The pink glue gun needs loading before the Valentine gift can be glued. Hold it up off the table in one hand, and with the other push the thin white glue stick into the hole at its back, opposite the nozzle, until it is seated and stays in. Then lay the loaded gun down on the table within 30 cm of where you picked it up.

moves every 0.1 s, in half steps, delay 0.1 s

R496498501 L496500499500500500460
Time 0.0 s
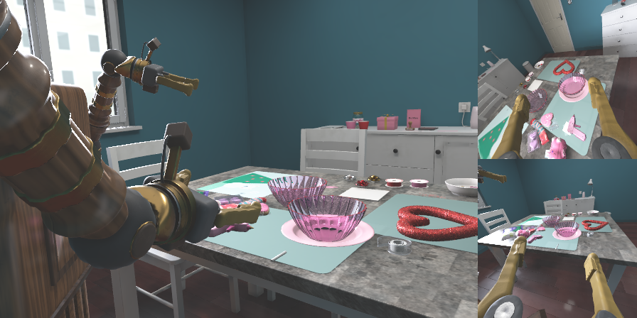C509 R497534378536514592585535461100e458473275 L477492499594534503497517401100e382530526

L506506500499498501460
L525520500497494503460
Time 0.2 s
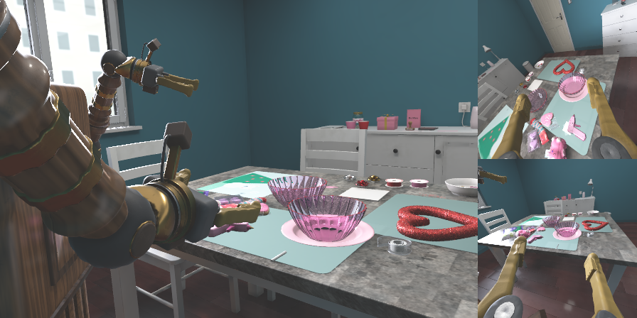C509 R497534378536514592585536461100e458473275 L477492499594534503497516401090e382531526

L551540499496490504460
L574560499493486507474
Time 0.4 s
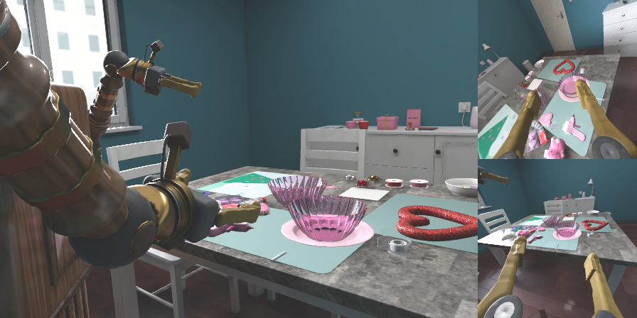C509 R497534378536514592585536461100e458473275 L481495499594535505499515401044e382529526

L586572498492482509500
L593580499492480509500
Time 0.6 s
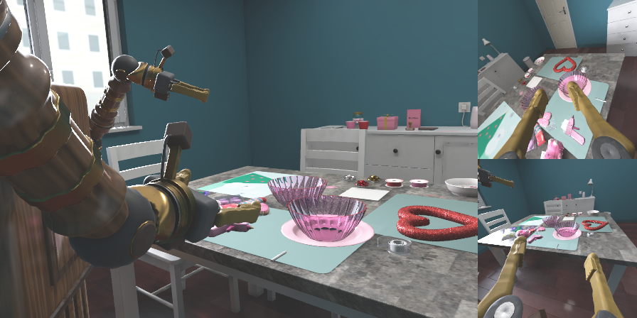C509 R497534378536514592585536461100e458473275 L486499499593537507502514401035e383528527

L595584495493478510500
L593588493492478511500
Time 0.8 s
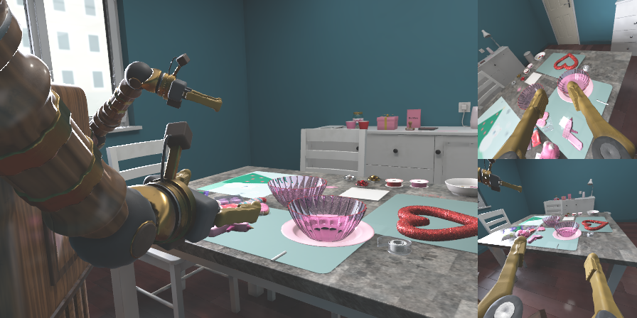C509 R497534378536514592585536461100e458473275 L496507499591540513509511401035e388520529

L588594488492476511500
L582598482489474511500
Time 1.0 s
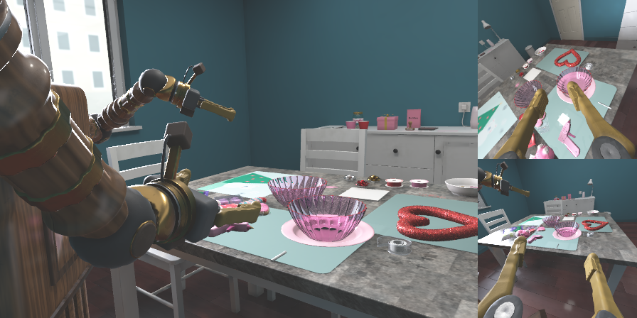C509 R497534378536514592585536461100e458473275 L502512499589543516514509401035e391517530

L573604474487470513500
L566608467486468514500
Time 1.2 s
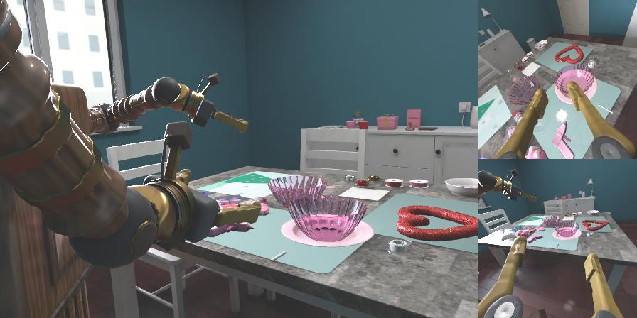C509 R497534378536514592585536461100e458473275 L509521497586547521521507402035e398509531

L555612458486466517500
L542614451486464517500
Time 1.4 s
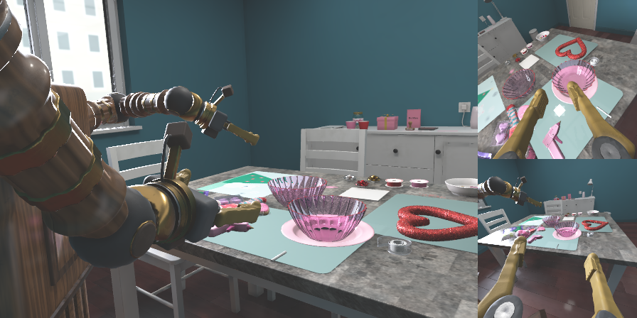C509 R497534378536514592585536461100e458473275 L516532494580553528531503405035e413498529

L530614446485462519500
L522614440485462519500e669478427
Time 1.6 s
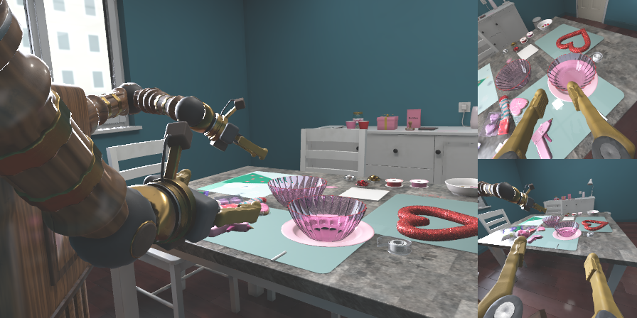C509 R497534378536514592585536461100e458473275 L519539491575557533539502408035e420495528

L518614439485462519500e659498420
L515612439485464519500
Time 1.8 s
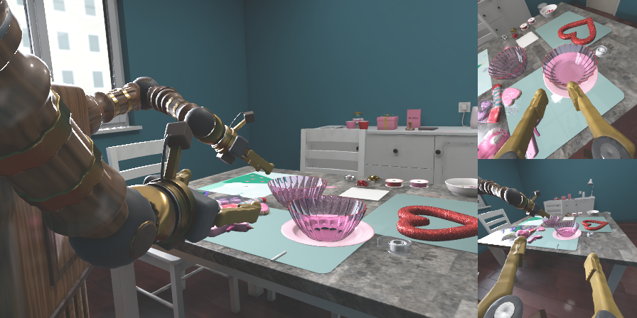C509 R497534378536514592585536461100e458473275 L521548486568562538548500413035e432492523

L512608445486466517500
L512604450486468514500
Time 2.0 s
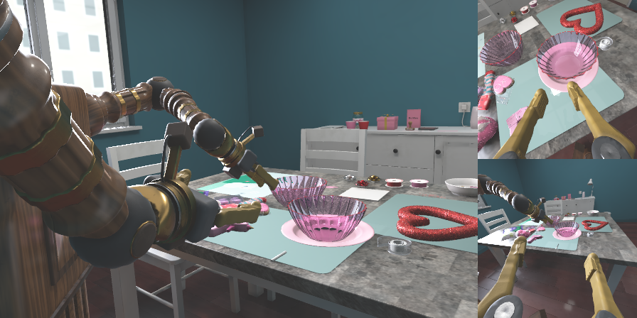C509 R497534378536514592585536461100e458473275 L523558481561567542557500418035e443492517

L514600460487472513500
L517596469489476511500
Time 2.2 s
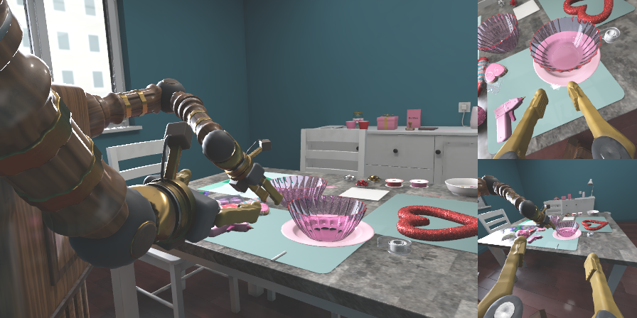C509 R497534378536514592585536461100e458473275 L524569476552572545566499425035e455496509

L518592476490480510500
L520588480492484509500
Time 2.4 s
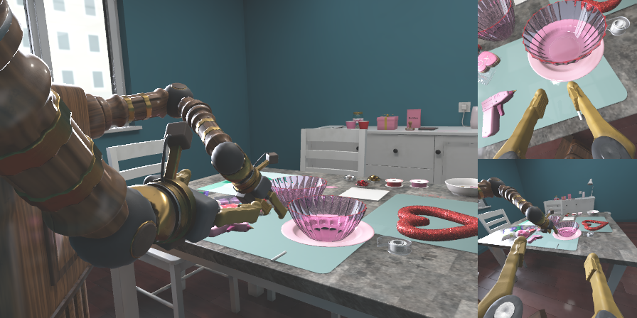C509 R497534378536514592585536461100e458473275 L526575475548574546570499428035e458498507

L518582484493486507500
L515570487494488506500
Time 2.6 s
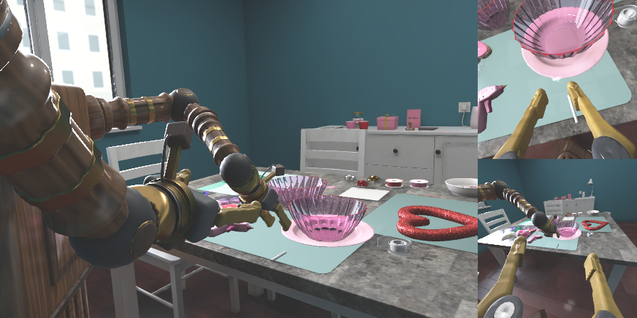C509 R497534378536514592585536461100e458473275 L528582473544576547573500432035e462502503

L508552491496492504500
L503528494497496503500
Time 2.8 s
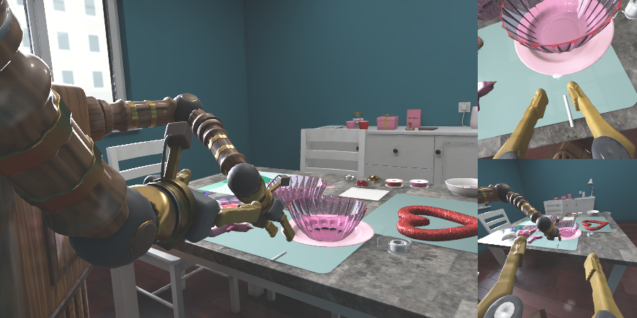C509 R497534378536514592585536461100e458473275 L529588472541578547576500435035e465505500

L499510499
hold
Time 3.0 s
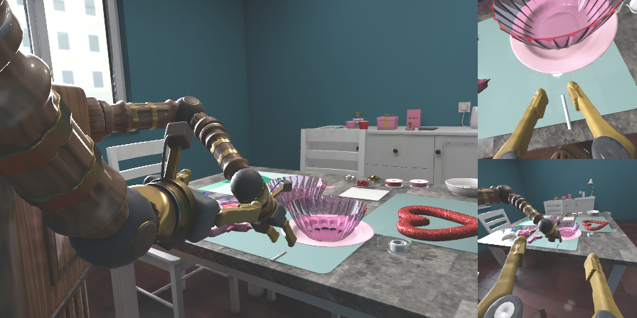C509 R497534378536514592585536461100e458473275 L530590472540579547576500435035e466507498

hold
hold
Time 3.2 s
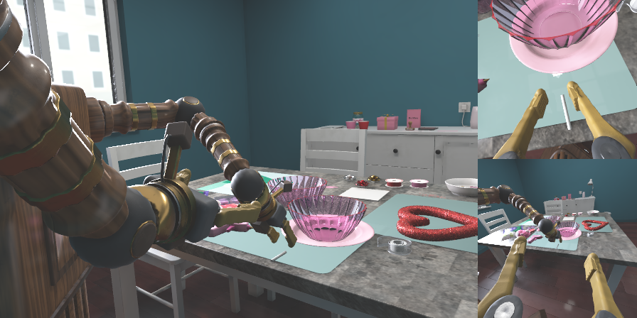C509 R497534378536514592585536461100e458473275 L530590472540579547576500435035e466507498

hold
L494496500
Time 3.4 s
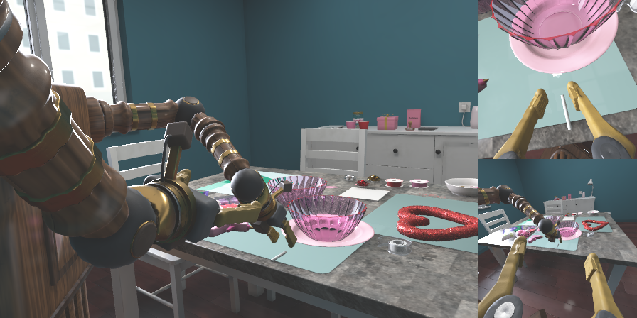C509 R497534378536514592585536461100e458473275 L530590472540579547576500435035e466507498

hold
hold
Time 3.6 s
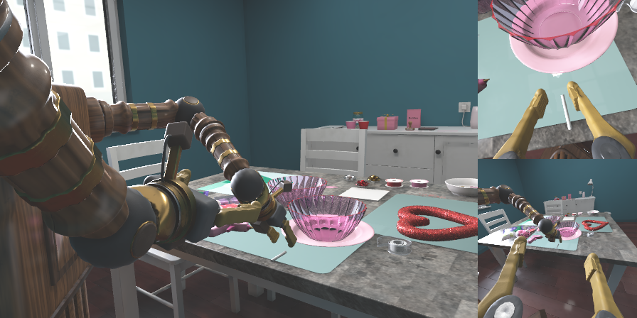C509 R497534378536514592585536461100e458473275 L530590472540579547576500435035e466507498

hold
hold
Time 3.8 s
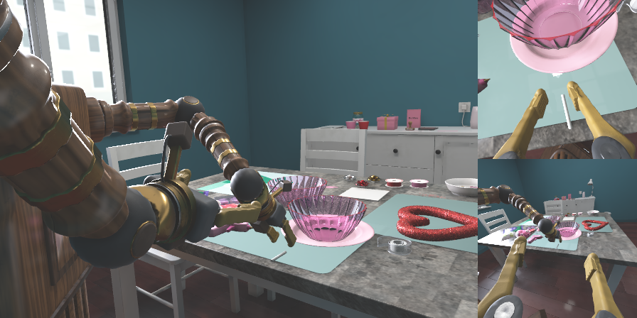C509 R497534378536514592585536461100e458473275 L529590472540579547576500435035e466507498

L496502496500498500500
L496506493500498500478
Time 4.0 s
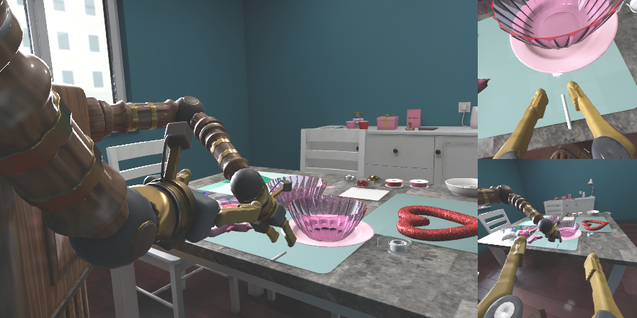C509 R497534378536514592585536461100e458473275 L530590472540579547576500435035e466507498

L496510493
L497512494500498500500
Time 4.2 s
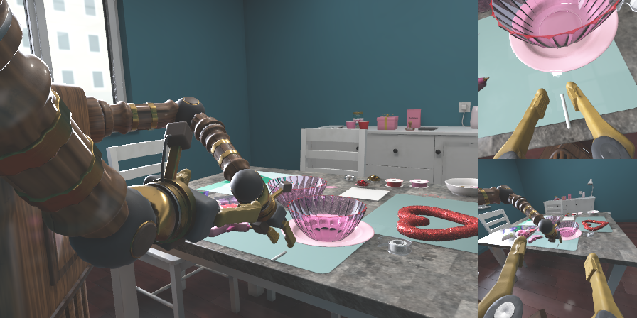C509 R497534378536514592585536461100e458473275 L529591471540579547577500436025e466507498

L497512497
L497510497
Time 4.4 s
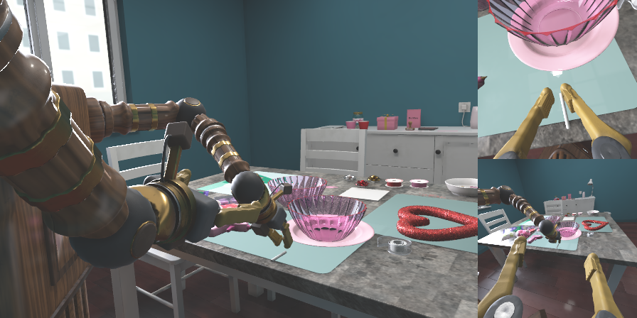C509 R497534378536514592585536461100e458473275 L529592471539579547577500436013e467508497

L496510499
L496510499
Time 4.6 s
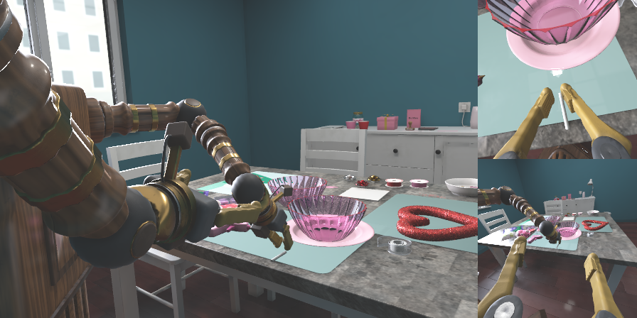C509 R497534378536514592585536461100e458473275 L530593471539579547577500436013e467509497

L497510500
L497510500
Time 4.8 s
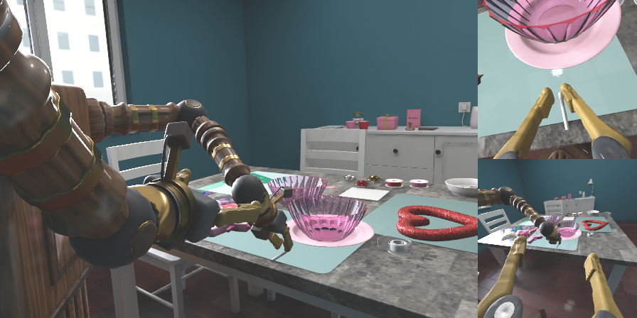C509 R497534378536514592585536461100e458473275 L530594471539579547577500436013e467510496

L496510501
L494510500
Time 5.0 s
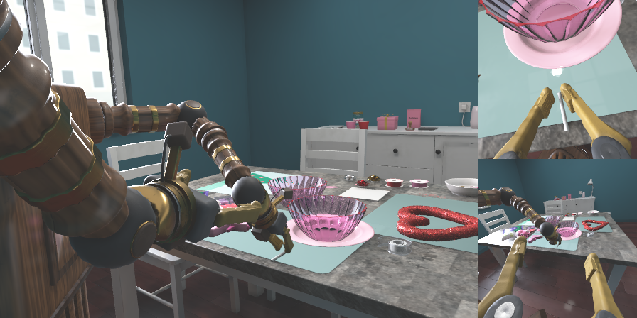C509 R497534378536514592585536461100e458473275 L530595471539579547577500436013e467510496

L494508500
L496508499
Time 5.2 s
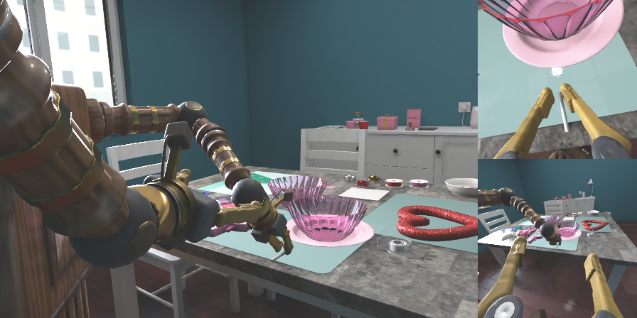C509 R497534378536514592585536461100e458473275 L529596471539579547577500436013e467510496

L497508500
L497510500
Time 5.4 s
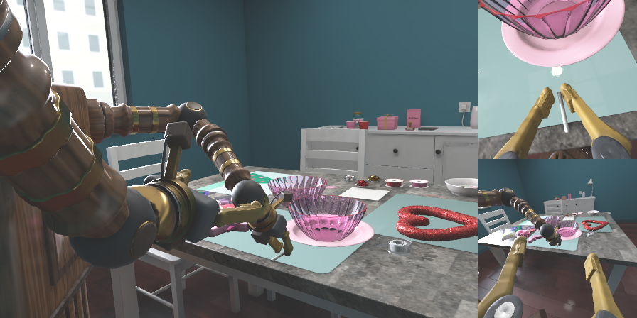C509 R497534378536514592585536461100e458473275 L529597471539579547577500436013e468511496

R496498501 L497498500
hold
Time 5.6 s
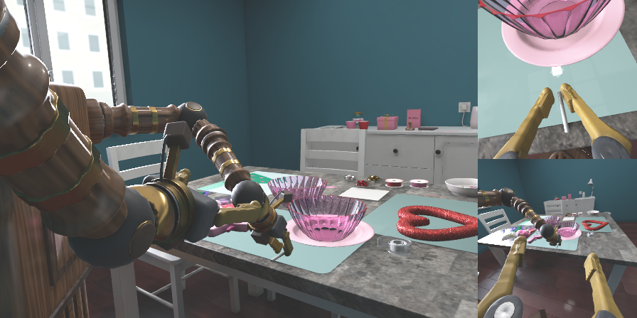C509 R497534378536514592585536461100e458473275 L529597471539579548577500436013e468511496

hold
hold
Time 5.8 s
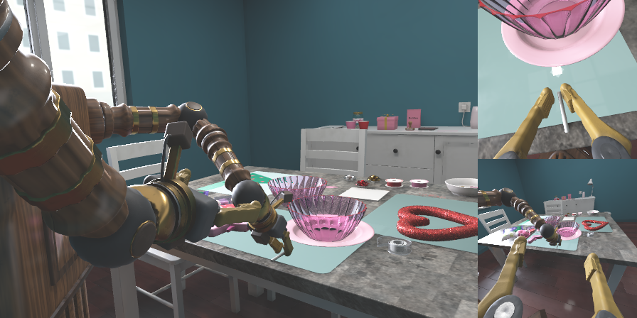C509 R497534378536514592585536461100e458473276 L529597471539579547577500436013e468511496

hold
hold
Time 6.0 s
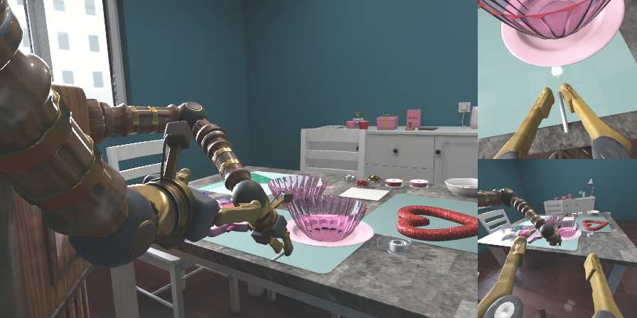C509 R497534378536514592585536461100e458473276 L530596471539579547577500436013e468511496

L497498500500500500493
hold
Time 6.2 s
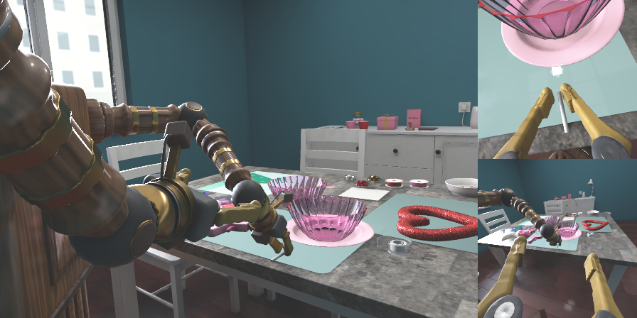C509 R497534378536514592585536461100e458473276 L530596471539579547577500436013e468511496

L496498501500500500495
hold
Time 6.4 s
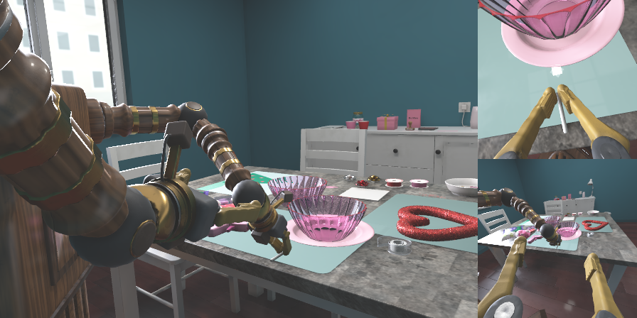C509 R497534378536514592585536461100e458473276 L530596471539579547577500436003e468511496

hold
hold
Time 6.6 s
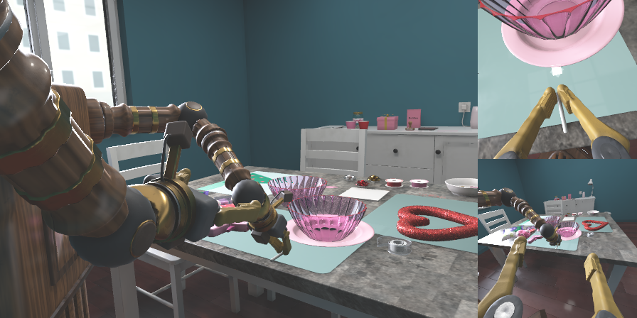C509 R497534378536514592585536461100e458473276 L530596471539579547577500436003e468511496

L497494500
L497482500
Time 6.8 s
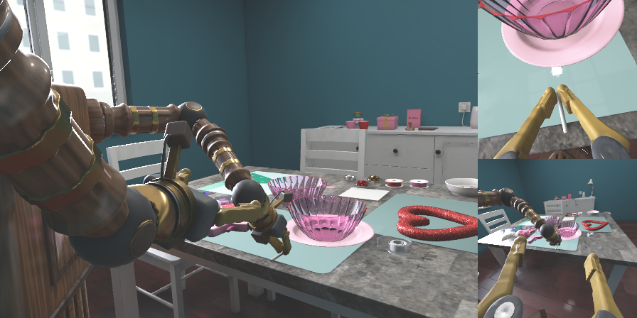C509 R497534378536514592585536461100e458473276 L530596471539579547577500436003e468511496

L497468500
L497450500
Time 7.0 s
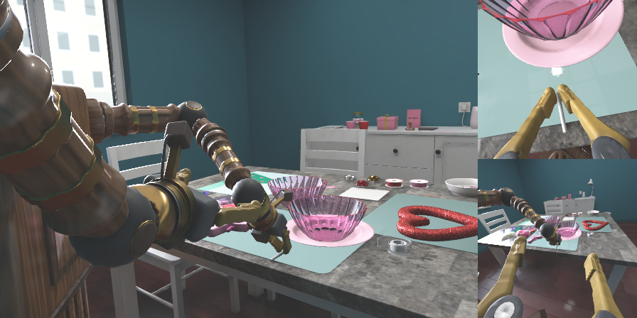C509 R497534378536514592585536461100e458473276 L530595471539579547577500436004e467510496

L496448499
L497462500
